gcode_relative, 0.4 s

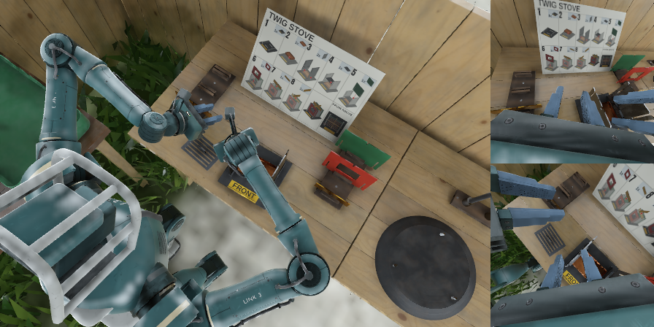R 453 35 221, 23 41 -88, 95 -29 11, 34. L 468 134 235, 82 -10 -57, -12 -99 -1, 34. Base. Camera 227 -252 1122, 22 22 -95, 73 -68 1

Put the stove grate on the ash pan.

T1 G91 G1 X-24.2 Y59.0 Z-65.1 A-8.7 B4.7 C10.1 S33.9
T2 G91 G1 X0.7 Y83.2 Z-1.0 A0.2 B0.4 C-15.2 S33.9
